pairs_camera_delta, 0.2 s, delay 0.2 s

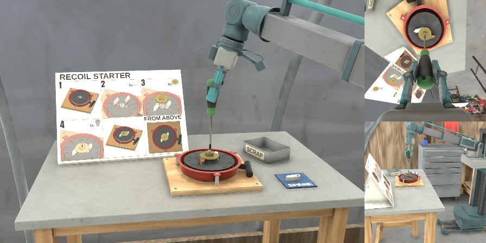R 86 -75 1053, -30 89 35, -25 28 -93, 32. Camera 1341, 1 -96 -29

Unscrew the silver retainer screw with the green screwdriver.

position x=-4 y=+0 z=-3 rotation rx=-0.5 ry=+64.2 rz=+19.8 grip=-9
